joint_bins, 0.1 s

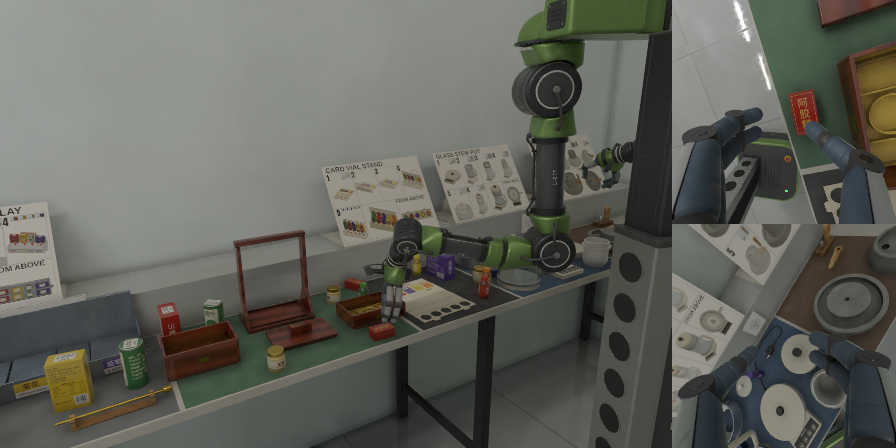R joints 24 5 121 50 -72 99, 609 -339 311, 70 -12 -71, -49 -79 -35, 54, tips 0 -36 145, 12 35 146, -12 35 146. L joints 78 -11 113 30 -86 96, 188 566 80, -13 22 -97, 99 -6 -15, 47, tips 0 32 146, 12 -31 147, -12 -31 147. Torso joints 705. Base. Camera -921 849 664, 95 -13 -27, -15 -99 -4

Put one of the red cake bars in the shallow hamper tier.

128 128 128 128 128 128 111 128 128 128 128 128 128 128 128 128 129 126 128 133 131 148 95 128 128 128 128 128 128 128 128 128 128 128 128 128
